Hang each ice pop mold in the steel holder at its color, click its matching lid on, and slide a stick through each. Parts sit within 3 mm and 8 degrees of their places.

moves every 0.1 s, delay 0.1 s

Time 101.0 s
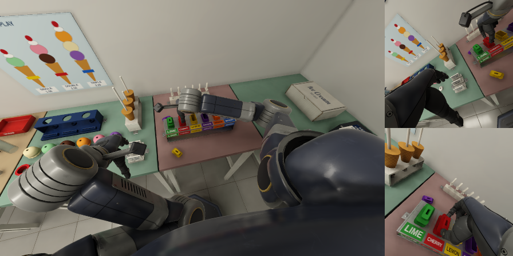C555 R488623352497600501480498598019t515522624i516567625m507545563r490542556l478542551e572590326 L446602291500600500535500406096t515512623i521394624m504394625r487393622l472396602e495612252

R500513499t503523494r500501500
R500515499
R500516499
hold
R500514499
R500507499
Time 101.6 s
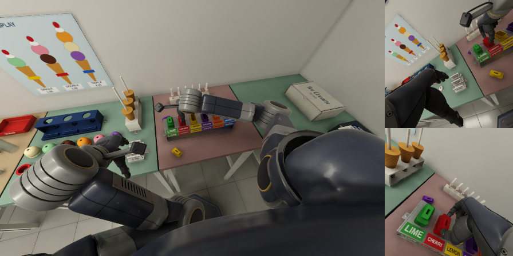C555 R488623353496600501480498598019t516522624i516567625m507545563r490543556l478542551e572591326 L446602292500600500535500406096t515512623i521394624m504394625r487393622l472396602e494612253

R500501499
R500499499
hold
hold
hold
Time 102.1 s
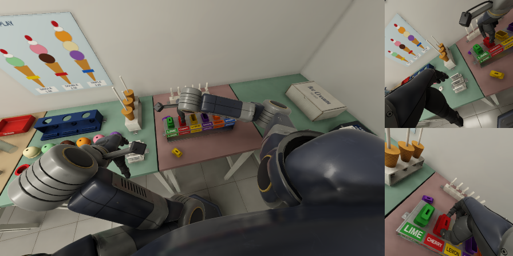C555 R488623352497600501480499598019t516522624i516567625m507545563r490543556l478542551e572591326 L446602291500600500535500406096t515512623i521394624m504394625r487393622l472396602e495612252

R499499498501500500500
Rt500512498i501488497
Rt499500500i500499500
R500498499t500499500i500502500
Rt501498500i501503500
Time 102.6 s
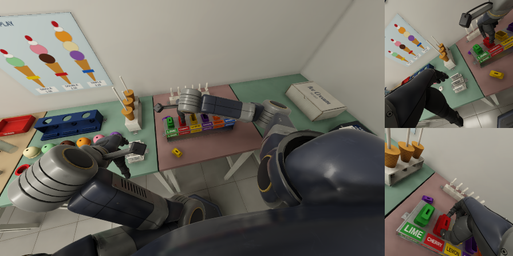C555 R488623352497600501480498598021t515520624i516568626m507545563r490543556l478542551e572591326 L447602291500600500535500406096t515512623i521394624m504394625r487393622l472396602e495612252

R500498499t501497500i501503500
R499497499t500493500i500509500m500499503r500499502l500499501
R499493498t499491500i499513500m500499507r500498504l501497503
R500488498m500498507r500499503l501498505
R499485493500497500500t500497500m500500506r500499506
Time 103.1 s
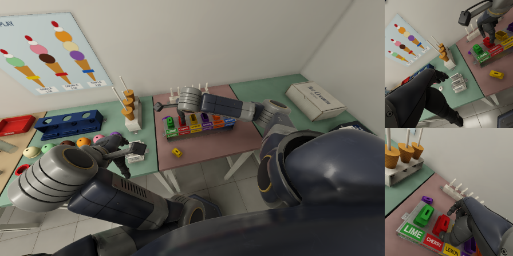C555 R488621352497600501480498598035t515512624i516580626m507544568r490541559l478540553e571589326 L447602291500600500535500406096t515512623i521394624m504394625r487393622l472396602e495612252

R497486484500492499500m500500504l500500502e501490504
R494492473500485499500m500500503r500499505l500501503
R492502462500478499500r500500502
R491513454500474499500m500500501r500500502l500500502
R490520452500473499500e508508492
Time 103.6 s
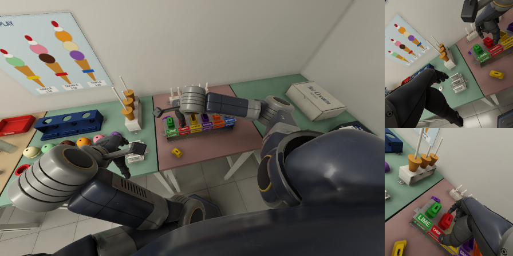C555 R485618338498600501454498589038t515510624i515583626m507543574r490540565l478540558e574589325 L447602291500600500535500406096t515512623i521394624m504394625r487393622l472396602e495612252

R491526456500475498500l500500501
R492534462500478499500l501500501
R494536472500484500500
R497533484500492500500e506511490
R499525493500497500500l500499501
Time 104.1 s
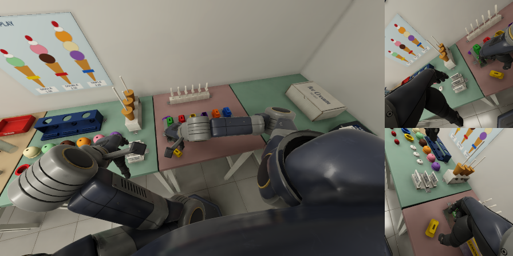C555 R481635319500600501423499564038t515510624i515583626m507543574r490540566l479540559e578596320 L446602291500600500535500406096t515512623i521394624m504394625r487393622l472396602e495612252

R499515498
R499507500
hold
hold
hold
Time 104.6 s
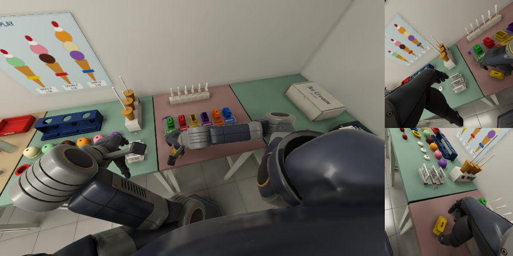C555 R481641318500600501423499563038t515510624i515583626m507543574r490540566l478539560e578597318 L446602291500600500535500406096t515512623i521394624m504394625r487393622l472396602e495612252

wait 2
R500505498499499500500t500505500i500495500
R501510498
R501512499i500495500
R500511499t500504500i500495500
R500508499500500499500i500495500
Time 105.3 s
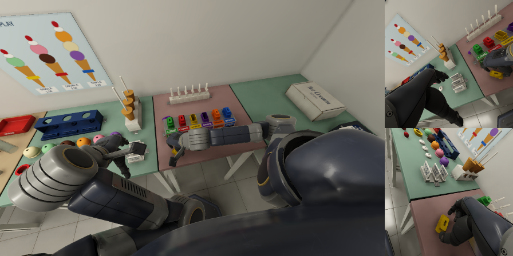C555 R481646318500600500422500563029t515515624i515577626m507543574r490540566l478539560e579599317 L446602291500600500535500406096t515512623i521394624m504394625r487393622l472396602e495612252

R499504499t500504500i500495500
R499502499t500504500i500495500
Rt500504500i500495500
Rt500504500i500494500
Rt500505500i500497500
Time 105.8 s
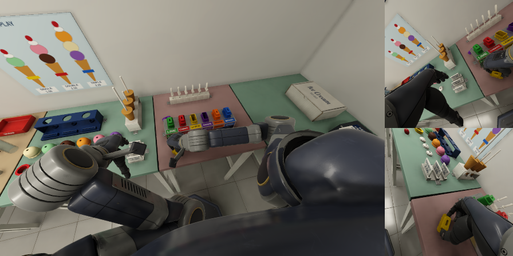C555 R481647318501600500422500562021t515520625i515570626m507543574r490540566l478539560e579599317 L446602291500600500535500406096t515512623i521394624m504394625r487393622l472396602e495612252

Rt500508499i501492498r500500499l500500499
R500499499t501516496i502483495m500500497r500500497l501500497
R500493499t501523494i503476492
R500485499t502522494m500500497r500500497l501501497
R501474503500502500500t502523494i504475492m500500497r500500497l501501497e499490508
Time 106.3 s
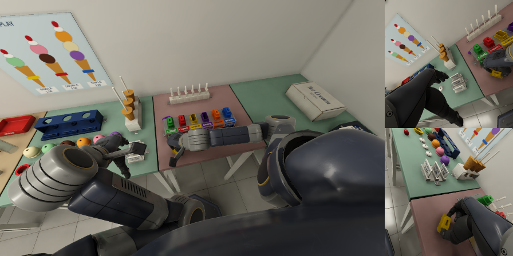C555 R482643318501600500422501563018t515523624i515568625m507543570r490540563l479539556e579598317 L446602291500600500535500406096t515512623i521394624m504394625r487393622l472396602e495612252

R505464509500505500500t502523494m500500497r500500497e500484510
R511459518500510501500m500500497r500500497l500500498e504482508
R516460528499515501500
R520465535499518500500t503524493m500500497r500501497l500500498
R521470538500520500500
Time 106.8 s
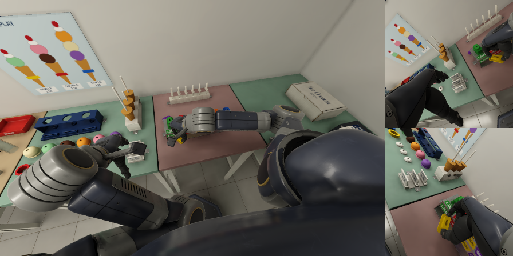C555 R489623330499600499438500578018t515522624i517567625m507543567r490540559l479540553e582590321 L446602291500600500535500406096t515512623i521394624m504394625r487393622l472396602e495612252

R522474539500521501500i501478492m500500497r500501498l500501498
R523478540500522501500e507487501
R521485538500520501500
R518493533501518500500m500501499r499501499l500501499
R513505522501512500500
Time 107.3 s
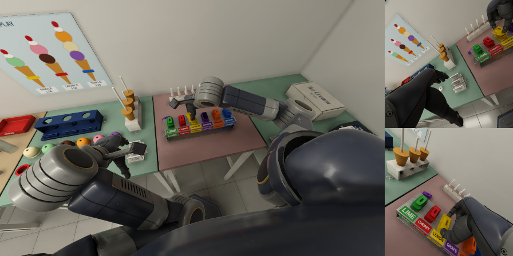C555 R501614353497600500474500597018t516523624i515568625m507544563r490542557l478541551e585585321 L446602291500600500535500406096t515512623i521394624m504394625r487393622l472396602e495612252

R506514511501506500500
R502513504r500502499
R500508500500501500500
R499504498
R499501498
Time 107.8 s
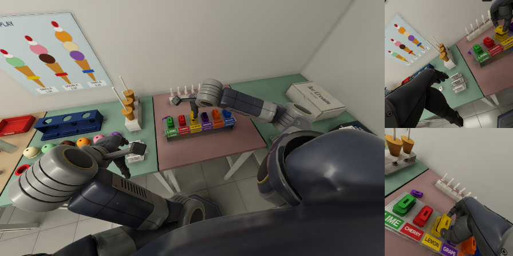C555 R503619355497600500478500598018t516523624i515568625m507544563r490543556l478542551e586589319 L446602291500600500535500406096t515512623i521394624m504394625r487393622l472396602e495612252

hold
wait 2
R499502498501499499500
R498504498502498499500
R498505498502498499500
R499506498e501500499
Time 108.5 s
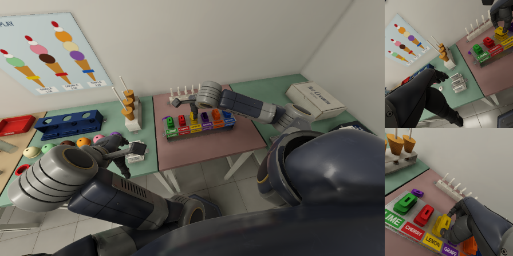C555 R502621355498600501476498597018t516523624i515568625m507544563r490543556l478542551e586589318 L446602291500600500535500406096t515512623i521394624m504394625r487393622l472396602e495612252

R500507498e501500499
R500508499
R500508499
R500511499
R499514500
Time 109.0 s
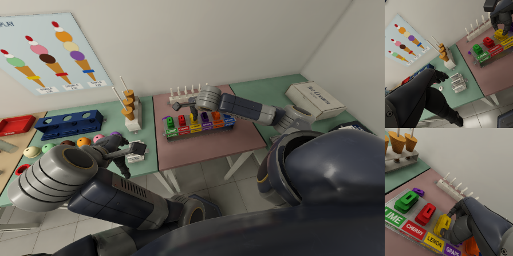C555 R502623356498600502476497597018t516523624i515568625m507544563r490543556l478542551e586590318 L446602291500600500535500406096t515512623i521394624m504394625r487393622l472396602e494612253

R499515500
hold
R500513499
R500506499
R499500499
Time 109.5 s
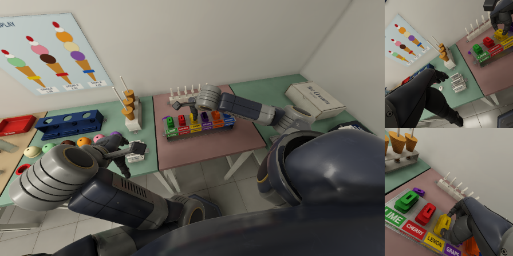C555 R502623356498600501476498597018t516523624i515568625m507544563r490543556l478542551e586590318 L446602291500600500535500406096t515512623i521394624m504394625r487393622l472396602e494612253

R499499499
hold
hold
hold
R500498499t501521495i503480494m500501500
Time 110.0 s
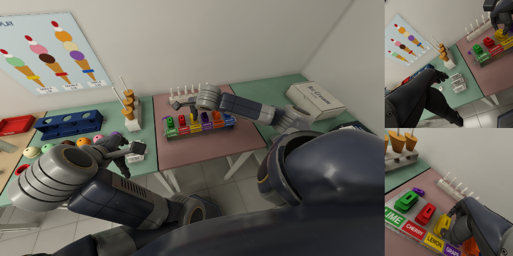C555 R502623355498600501476498597018t516523624i515567625m507544563r490543556l478542551e586590318 L446602291500600500535500406096t515512623i521394624m504394625r487393622l472396602e495611252

Rt500510498i501491498
R500498499t500499500i500501500m500499500
R499498499t500498500i500502500m500499500
R499497499t500497500i500503500
R499495499t500497500i500503500
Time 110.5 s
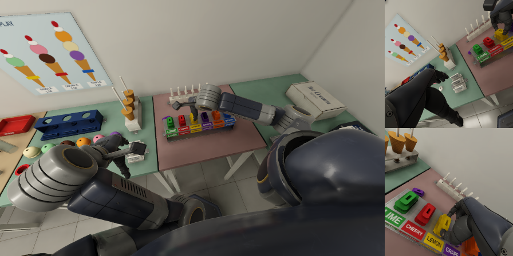C555 R502622355498600502476498597022t516520624i515570625m507544563r490543556l478542551e586589318 L446602291500600500535500406096t515512623i521394624m504394625r487393622l472396602e495612252

R499490498t500492500i500509500m500500504r500499502l500499501
R498485499500498500500t500491500i500511500m500500506r500498506l501498505e500490505
R493485501500491500500m500500506r500499504l500499504e500488505
R487488504500483500500i501505500m500500506r500497504l501498504e500490504
R482493506500477499500m500500505r500498504l501499504
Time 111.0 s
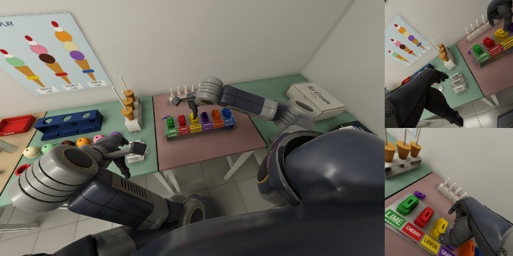C555 R499616356498600501463498593038t515510624i515582625m507544570r490541561l478539555e586585320 L446602291500600500535500406096t515512623i521394624m504394625r487393622l472396602e495612252

R479498507500472499500i500501500l501500504
R477502508500470500500
R477503508500470500500m500500501r500500502
R477504508500470500500l500500501
R478506508500470500500e485498509
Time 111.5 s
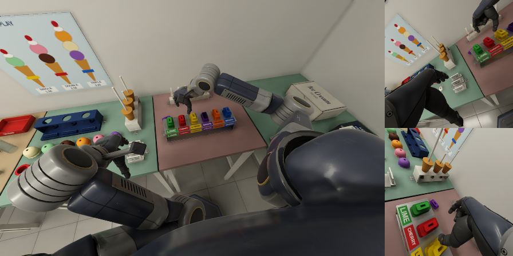C555 R486617362499600499416500554039t516510624i515583625m507544574r490540565l479539560e581583324 L446602291500600500535500406096t515512623i521394624m504394625r487393622l472396602e495611252

R478507508500470500500e482499510
R477508508501470500500e475501512
R477509508501470500500
R478510508501469500500
R478512507501469500500
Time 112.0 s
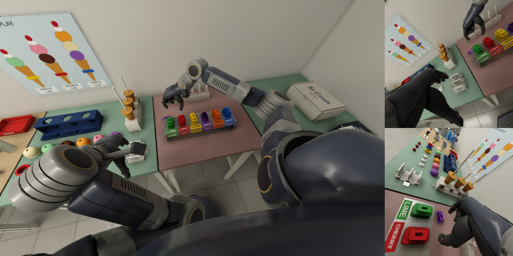C555 R475622366500600499400500504039t516510624i515583625m507544574r490540566l479539560e567584330 L447602291500600500535500406096t515512623i521394624m504394625r487393622l472396602e495612252

R478515507501470500500
R478519508501471500500
R479523508501472500500
R485528505501480500500
R492529502501488500500
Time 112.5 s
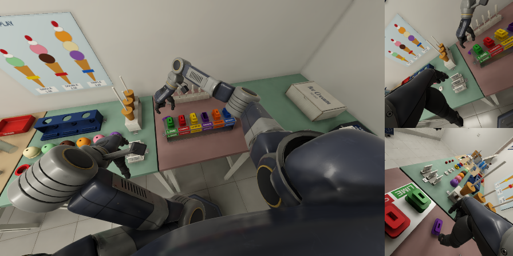C555 R464634370500600500411500455039t516510624i515583625m507544574r490540566l479539560e541583333 L447602291500600500535500406096t515512623i521394624m504394625r487393622l472396602e495612252

R498522501e485501498
R500512500
hold
hold
hold
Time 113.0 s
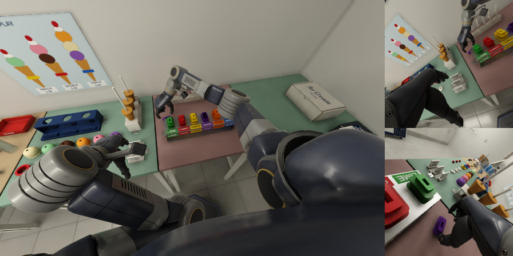C555 R463640371500600500413500451039t516510624i515583625m507544574r490540566l479539560e537584333 L447602291500600500535500406096t515512623i521394624m504394625r487393622l472396602e495612251

R500500499
hold
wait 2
R501504499500499499500t499505500i500495500
R501510499
R500512498t500505500i500495500
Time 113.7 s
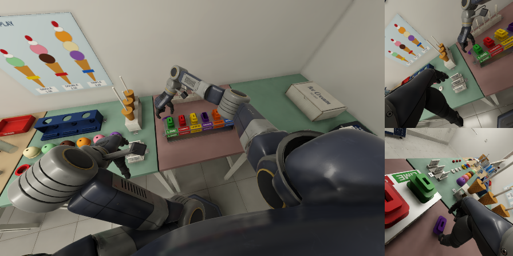C555 R463642371501600500413501450035t515512624i515580625m507544574r490540566l479539560e536585332 L447602291500600500535500406096t515512623i521394624m504394625r487393622l472396602e495612252

R500511498t500504500i500495500
R500508498t500504500i500495500
R500505499i500495500
Rt500504500i500495500
Rt500504500i500495500
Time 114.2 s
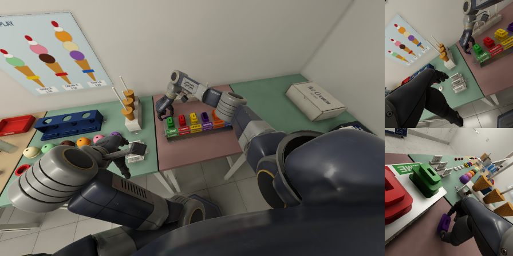C555 R463647371501600500413501450025t515518624i515573625m507544574r490540566l479539560e535586332 L447602291500600500535500406096t515512623i521394624m504394625r487393622l472396602e495612252

Rt500504500i500495500
Rt500504500i500495500
Rt501507499i501493498m500500499r500501500l500500499
R500498499t501515497i502484496m500500497r500501498l501500497
R500493499t502522494i503478493r500500497
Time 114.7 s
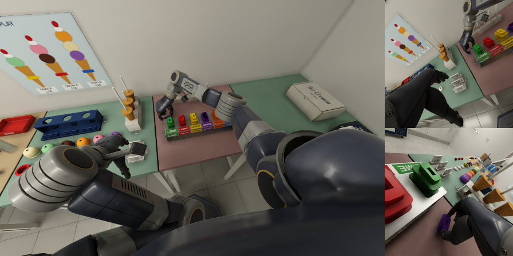C555 R463647371501600500413501450020t515521624i515568625m507544573r490540565l478539559e535586332 L447602291500600500535500406096t515512623i521394624m504394625r487393622l472396602e495612252

R501485498m500500497r500500497l501500497
R504472498500503500500t502523494i504478493m500500497r500500497
R508461497500508500500m500500497r500500497l500500498
R516460495500516500500m500500497r500500497l500500498e542493503
R524464493500524500500e553496499
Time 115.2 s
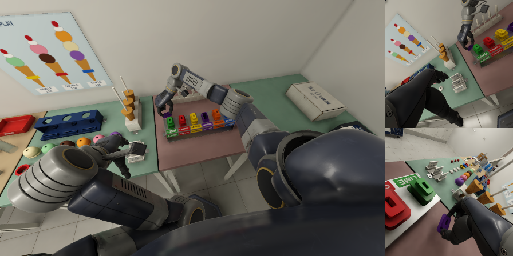C555 R466633371501600500409501458018t515522624i516567625m507544568r490540561l479539555e548583333 L447602291500600500535500406096t515512623i521394624m504394625r487393622l472396602e495612251

R528472492499527500500m500500497r500501497l500501498e553500493
R528478491499528501500e548501490
R528482491499528501500m500500497l500501498e545500487
R527484492499528500500r500501498
R527486492499529500500
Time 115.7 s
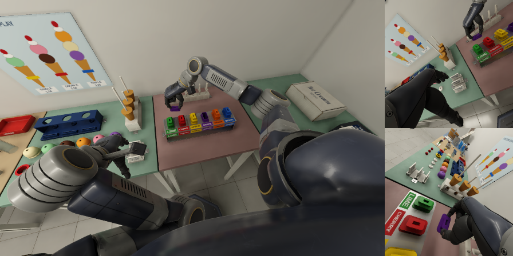C555 R481620367500600500400500510018t515522624i516567625m507544564r490541557l478541552e574583327 L447602291500600500535500406096t515512623i521394624m504394625r487393622l472396602e495612252

R528488492499529500500t502523494m500501499r499501499l500501499
R528489492499528500500
R527490492499528500500e527493485
R527491492499528500500
R527493492500528500500
